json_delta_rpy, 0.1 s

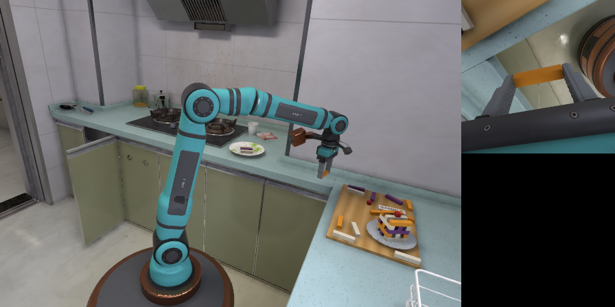R 478 -507 495, -1 -1 -100, -96 28 0, 69. Base. Camera -697 -561 1030, 85 36 -39, 41 -91 6

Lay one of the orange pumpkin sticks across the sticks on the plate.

{"arm": {"position": {"x": 14.5, "y": 24.1, "z": 0.2}, "rotation": {"roll": -0.1, "pitch": -0.1, "yaw": 2.1}, "grip": 0.61}}
